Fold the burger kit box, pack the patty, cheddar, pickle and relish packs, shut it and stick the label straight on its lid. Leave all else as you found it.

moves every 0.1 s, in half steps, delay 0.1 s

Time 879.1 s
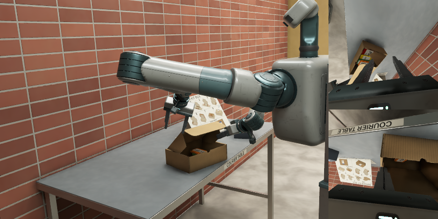C511 R565628669448546572418497442002e640559685 L507600620484582554406470517070e475519514

L543470526466540510500
L556478535466540510500
L575488548467538508500
L595498560467538508500
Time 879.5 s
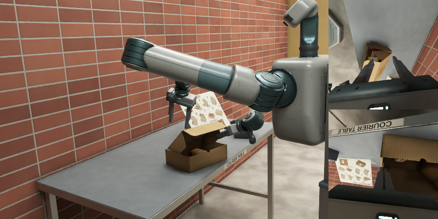C511 R565628669448546572418497442002e640559685 L513595625490591541414471542070e479509525

L607506571466538510500e568454665
L614510575466540510500e581466673
L618510577466540510500e589476670
L615514574467538508500e591492660
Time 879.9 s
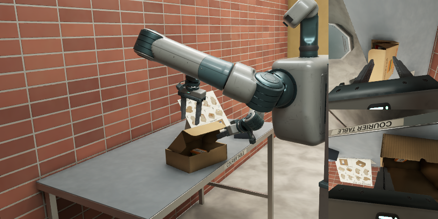C511 R565628669448546572419498442002e639559685 L530596637492597524428478566070e491501555

L599528562473532506500
L578546548480524505500
L548560529489516502500
L525564513
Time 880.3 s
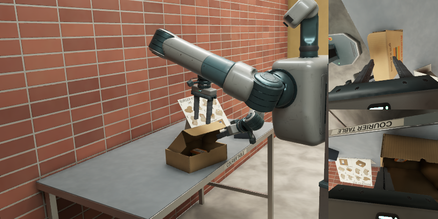C511 R565628669447546572419498442002e639559685 L543600645492599512439485577070e500502571

L510550505499504501500
hold
hold
hold
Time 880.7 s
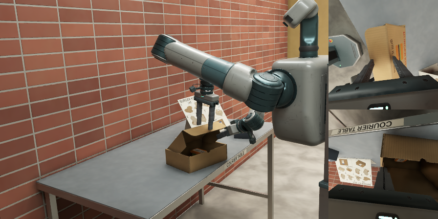C511 R565628669448546572419498442002e640559685 L545607646492599511441486579070e503507578

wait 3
L500500497
hold
L499500496
hold
hold
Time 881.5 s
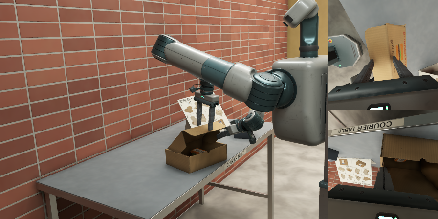C511 R565628669448546572419498442002e640559685 L545607646492599511441486579070e502507578

hold
R501502499501500501528 L501502499
hold
hold
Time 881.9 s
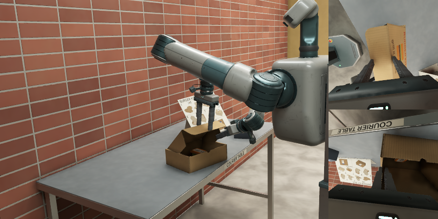C511 R565628669447546572419497442025e640559685 L545607646492599511441486579070e502507577

hold
R500500497
R511492485
R526478466
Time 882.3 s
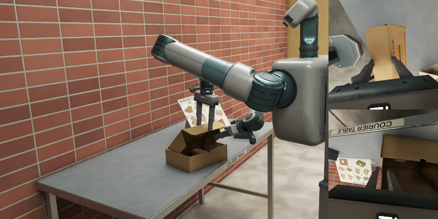C511 R565628669447545572419497442030e640560685 L545608646492599511441486579070e502507577

R544472463493500504500e517494507
R558476475485498511500e554490518
R562490500475496517500e602482529
R558508523468494524500e654492536
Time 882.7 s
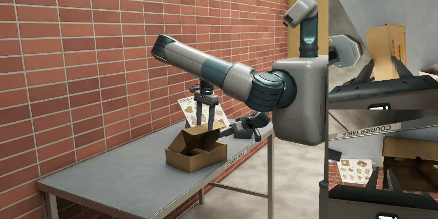C511 R571624664446547570419493442030e642559686 L545608646492599511441486579071e502507577

R536524540462494526500e678512527 L497510506
R505540550460494528500 L489522515
R482550551466494525500 L482536525
R469556547471494521500 L476546530e502532520
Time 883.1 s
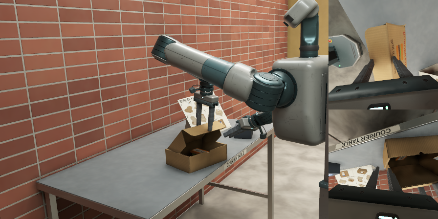C511 R576628670438551559423471444030e665560690 L544609647492599511441486579071e502508578

R471558534479494516500 L476552530e503534521
R481554517 L477556526
R490544507494498505500 L483558520
R494528500 L485562516
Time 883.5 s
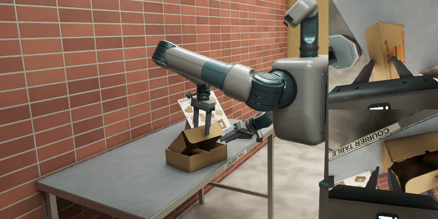C511 R572636675432552552427459446030e676564690 L541616652492599511441487579071e503513581

L493560507
L500560497
L508556488494500497500
L511554482485500489500
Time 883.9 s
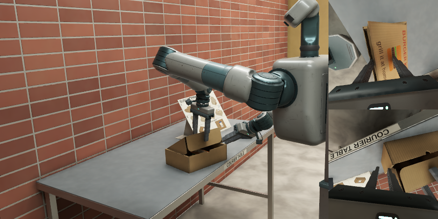C511 R572637675431551551428457446031e677567690 L540625652492599511441486580072e502520584

L511552482474500480500e500558518
L509548486465500473500e503568521
L506548489465500473500
L505548493471500477500
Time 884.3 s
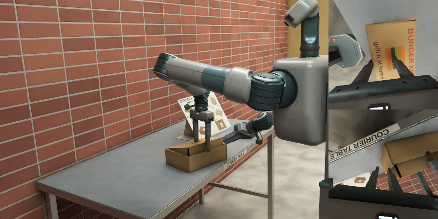C511 R572637675431550551428457446031e677567690 L541631651500600500440500580074e502525585

L503546492
L502532496
L502518496490498492500
hold
